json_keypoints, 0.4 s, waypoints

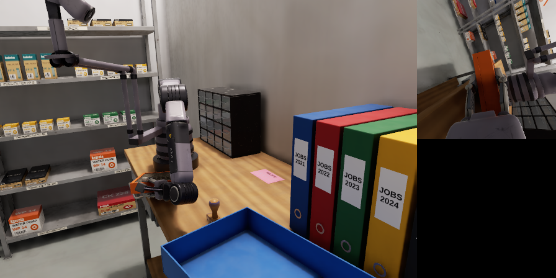R 92 -368 76, -88 42 -22, -12 24 96, 33. Camera 587 -1050 455, -36 89 -27, 93 36 -5
{"arm": {"points": [197.4, -418.7, 102.6, 95.1, -374.3, 50.9, 88.6, -361.6, 101.8]}}

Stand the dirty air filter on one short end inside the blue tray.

{"arm": {"points": [257.9, -385.4, 172.8, 152.0, -360.0, 121.4, 146.7, -353.3, 139.5]}}
